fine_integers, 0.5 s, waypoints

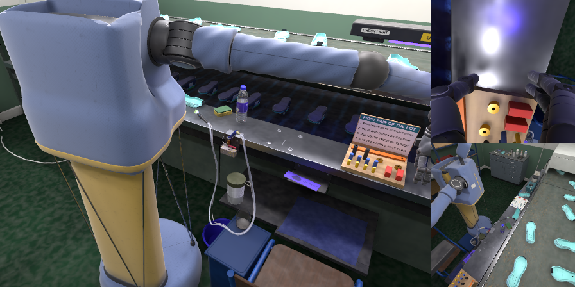R 391 -1153 795, 0 -8 -100, -100 9 0, 100, tips 0 -62 177, 15 60 178, -15 60 178. Base. Camera -809 -664 1562, 79 28 -55, 34 -94 1
39060,-115327,79482,20838,-22767,859,9962,0,-6203,17679,1517,5992,17817,-1517,6026,17837,0,0,0

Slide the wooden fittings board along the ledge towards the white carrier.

40866,-114523,77574,20817,-22734,884,10027,0,-6237,17677,1517,6030,17816,-1517,6064,17836,-10,-16,-3
